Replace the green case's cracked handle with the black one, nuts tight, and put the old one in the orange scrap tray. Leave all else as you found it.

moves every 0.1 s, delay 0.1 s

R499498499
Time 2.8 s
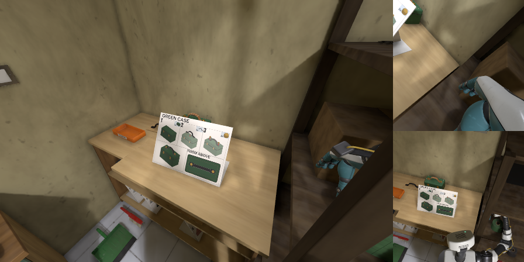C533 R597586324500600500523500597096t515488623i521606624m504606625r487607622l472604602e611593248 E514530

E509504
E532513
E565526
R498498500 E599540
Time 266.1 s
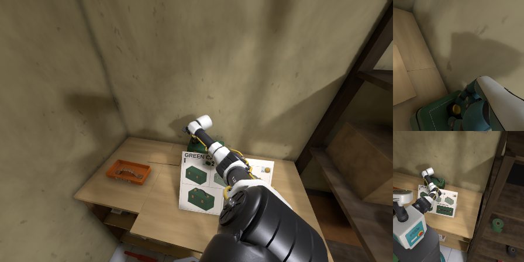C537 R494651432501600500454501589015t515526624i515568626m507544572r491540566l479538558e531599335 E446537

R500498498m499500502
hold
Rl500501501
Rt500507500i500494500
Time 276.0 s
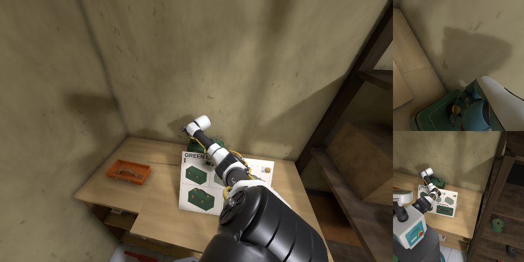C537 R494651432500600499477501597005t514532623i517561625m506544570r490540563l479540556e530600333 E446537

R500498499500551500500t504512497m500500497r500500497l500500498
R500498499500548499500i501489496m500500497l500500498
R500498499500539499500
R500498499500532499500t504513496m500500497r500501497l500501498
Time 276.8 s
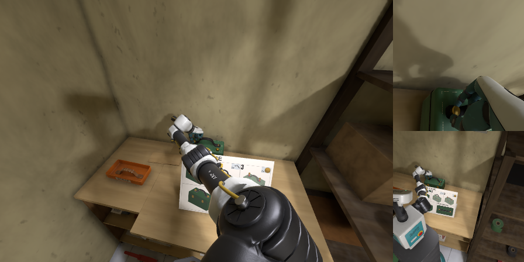C537 R494651433500600500568500573006t514531624i517560624m506544564r490541557l479541552e501593336 E446537

R500497498500500500500
Rr500502499
hold
Rt504510497i500493498r500501499
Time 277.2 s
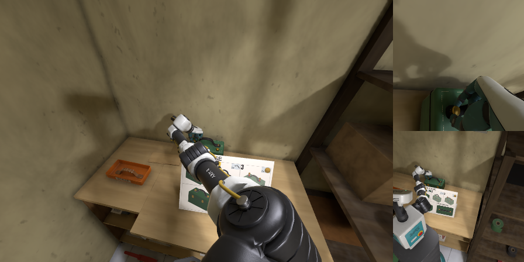C537 R494651433500600500569500572006t514531624i516560624m506545563r490542556l478542551e498590337 E446537

Rt501503499i500498499r500499500
R500497498500498501500t500499500i500501500
R501497498500490501500t500497500i501503500
R501498498500480500500t500497500
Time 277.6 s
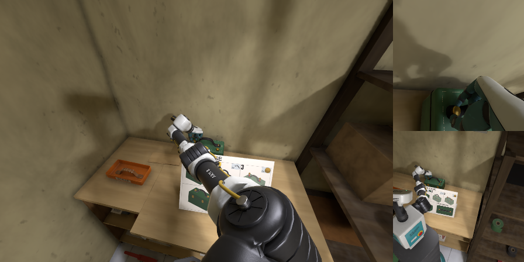C537 R494651433500600500568500573008t514530624i516562625m507545563r490542556l478542551e499591336 E446537

R502498497500474500500i500502500
R501497497500470500500i500501500
R501497497500462500500t501499500i499502500m500499505r500499502l501498502
R500498497500454500500m500499506l501498503
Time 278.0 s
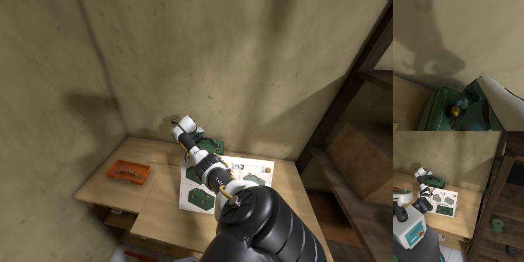C537 R494651433500600500538500592012t514528624i516564625m506545563r490542556l478542551e511600333 E446537

R500498498500449501500i499502501m500500506r500499506l500498505
R500497498500449501500i499502501m500500502r500499504l500499505
R501497498500453501500t500499500m500500502l500499503
R500497498500458501500m500500502r500500502l501499502
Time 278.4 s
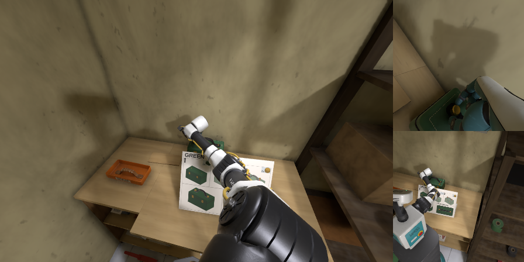C537 R494651432501600500473501596013t515527624i515567626m507544569r490540562l478539557e528602333 E446537

R500497499501469501500r500500502l500500502
Rm500500502r500500502
Rt501500501m500500502r500500502
R500498498500500501500m500500502r500500502
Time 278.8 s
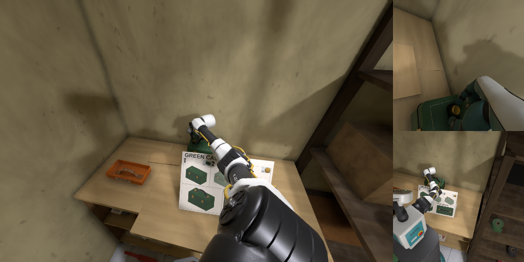C537 R494651432500600501442500581014t514527624i515567626m507544571r490540564l478539559e532597336 E446537

Rm500500502l501500501
Rm500500502
Rt500506500i501494500
hold
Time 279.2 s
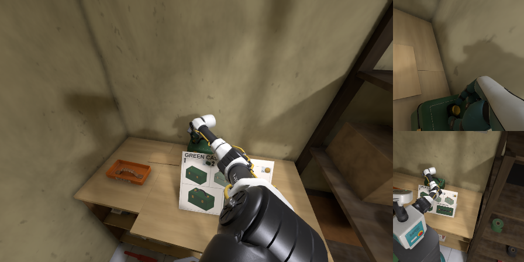C537 R494651432499600501442499581014t515527625i515567626m507543573r490540566l479539560e532597336 E446537

R500498498t500506500i501493500
Ri500494500
R500498498500501500500t500506498i500494498l500500499
Rt501511496i502489496m500500497r500500498l500500498
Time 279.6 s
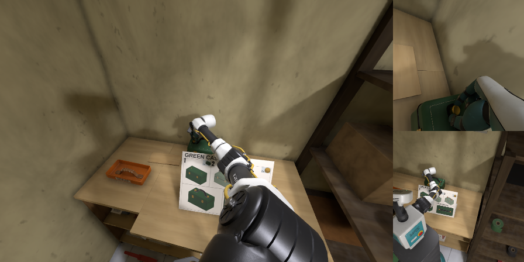C537 R494651432499600501442499582007t515531625i516562627m507544574r490540566l479539560e532597336 E446537

R500499498500504500500t501515495i502485494r500500497l501500497
R500498498500516500500i502486495m500500497
R500498498500529499500t502515495i502486495m500500497r500500497l501500497
R500498498500540499500m500500497r500500497
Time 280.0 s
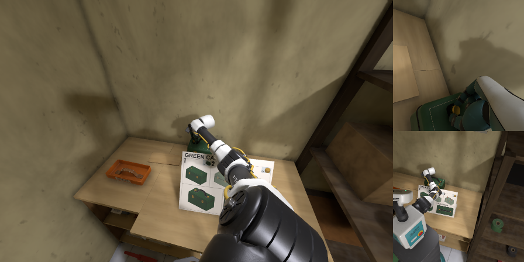C537 R494651432499600500453500589005t515532624i515560625m507544571r490540563l479539557e532598335 E446537

R500498498500545500500m500500497l500500498
R500498499500549500500m500500497r500500497l500500498
R500498499500550500500
R500497499500546500500m500500497r500501497l500501498
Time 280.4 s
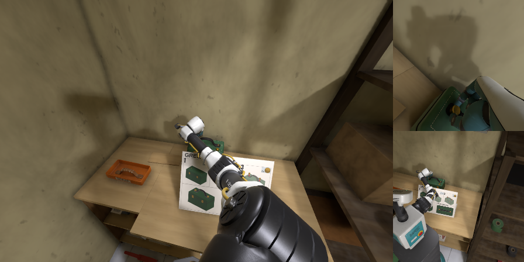C537 R494651433499600500512500599005t515532624i516560625m507544567r490540560l479539554e524603332 E446537

R500497499500539499500
R501498499500534499500m500500497l500501498
R500497498500528499500
R500497498500518500500m500501498r499501499l500501499
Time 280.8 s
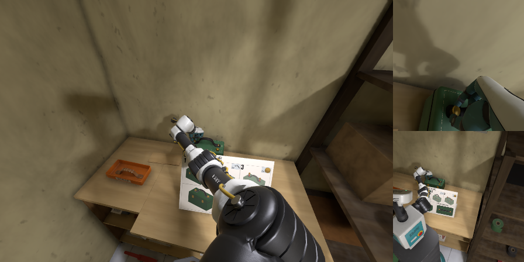C537 R494651433500600500559500580006t515531624i516560625m507544564r491540557l479540552e507598334 E446537

hold
hold
Rr500502499l500501499
Rt503515496i501488496r500501499
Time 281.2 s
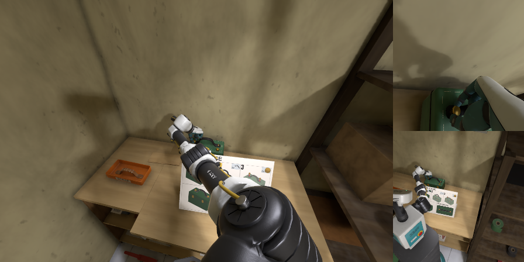C537 R494651433500600500568500574006t514531624i516560625m507545563r490541557l478541551e500592336 E446537

Rt502507498i501494498
Rt500499500i501500500r500499501l500499501
R501497498500493500500t500498500i500502500r500499501
R501498498500482500500t500496500i500504500
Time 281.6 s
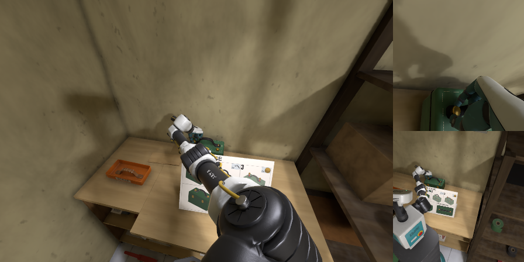C537 R494651433500600500567500574008t514530624i516561625m507545563r490542556l478541551e500592336 E446537

R501498497500473500500t500496500i499504500
R501498497500468500500
R501497497500461500500t501499500i500503500m500499505r500499504l501500502
R501498497500454500500i500502500m500497505l501499505
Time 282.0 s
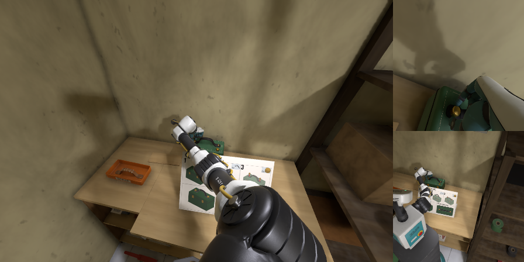C537 R494651433500600500537500593014t514526624i515565625m507545563r490541557l478541552e511601333 E446537

R500497498500450501500m499500505
R500497498500451501500m499500503r500500505l500499502
R500497498500454501500m500500502l500500502
R500498498500458501500m500500502r500500504
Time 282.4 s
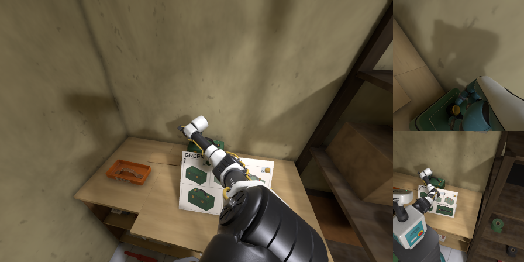C537 R494651432501600500473500596014t514526624i515567625m506544569r490540563l478540556e528602333 E446537

R500497499501469501500m500500502
Rm500500502l500500502
R500498498500496501500m500500502r500500501
Rm500500502
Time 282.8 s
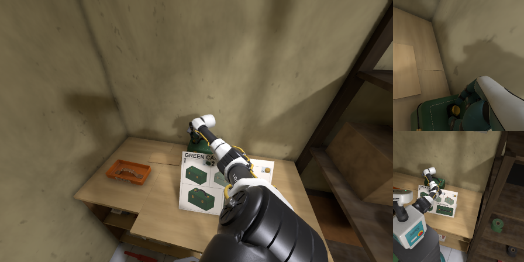C537 R494651432500600501442500581014t514526624i515567625m506543571r490540565l478540558e532597336 E446537

Rm500500502
Rt500507500i500493500m500501503
Rt501502500i500498500
Rt501507498i501493498m500501500r500500498l501500499
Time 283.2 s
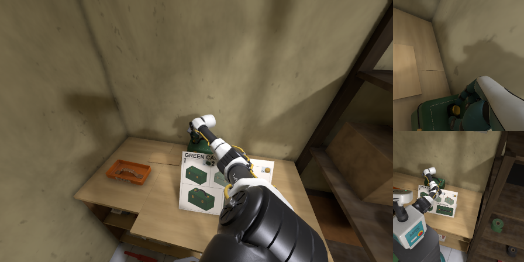C537 R494651432500600500442500581010t515529624i515564626m507543573r490540566l478540559e532597336 E446537

Rt501500500i500498500m500500501r499500500l501499501
Rt500506499i500493499m500500499r500500499l501500500
R500497498500501500500t501510498i501489497m500500497r500500497l500500498
R501497498500504500500t501514496i502486495m500500497l501500497
R501498498500516500500m500500497l501500497
R501498498500529500500t501514496i502486496m500500497r500500497l501501498
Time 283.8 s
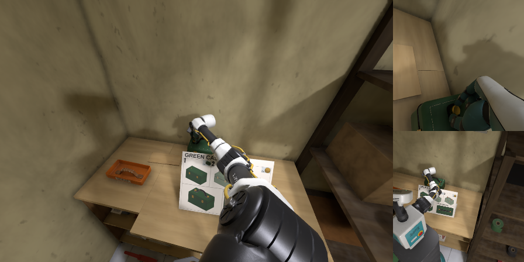C537 R494651432500600500443500582007t515531624i515561625m507544572r490540563l479539557e532597336 E446537

R500498497500539500500m500500497l500500498
R500497498500546499500t502512497i502488497m500500497r500500497l500500498
R500498498500549499500t503510497i502489496m500500497r500501497l500500498
R500498499500551500500t503511497i502488496m500500497l500501498
